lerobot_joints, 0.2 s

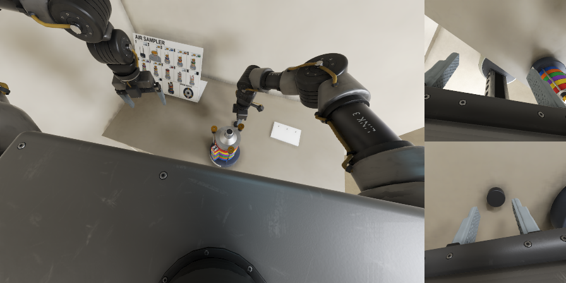R joints 80 -5 -127 58 -54 9 61, 564 -48 66, 0 1 -100, -99 -14 0, 52. L joints 116 49 -119 133 -72 6 7, 400 320 317, 0 0 -100, 29 -96 0, 110. Torso joints 879. Base. Camera 108 11 751, 39 8 -92, 20 -98 0
{"right_j1.pos": 79.9, "right_j2.pos": -5.0, "right_j3.pos": -126.6, "right_j4.pos": 57.8, "right_j5.pos": -53.6, "right_j6.pos": 9.1, "right_j7.pos": 61.4, "right_grip.pos": 48, "left_j1.pos": 116.3, "left_j2.pos": 49.5, "left_j3.pos": -119.2, "left_j4.pos": 133.0, "left_j5.pos": -72.2, "left_j6.pos": 6.4, "left_j7.pos": 7.3, "left_grip.pos": 100, "t1.pos": 879.2, "forward.pos": 0.0, "left.pos": 0.0, "turn_left.pos": 0.0}

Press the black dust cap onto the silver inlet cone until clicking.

{"right_j1.pos": 76.9, "right_j2.pos": -6.3, "right_j3.pos": -127.9, "right_j4.pos": 53.5, "right_j5.pos": -52.3, "right_j6.pos": 9.5, "right_j7.pos": 59.7, "right_grip.pos": 48, "left_j1.pos": 116.3, "left_j2.pos": 49.4, "left_j3.pos": -119.2, "left_j4.pos": 133.0, "left_j5.pos": -72.2, "left_j6.pos": 6.4, "left_j7.pos": 7.3, "left_grip.pos": 100, "t1.pos": 879.2, "forward.pos": 0.1, "left.pos": 0.0, "turn_left.pos": 0.0}
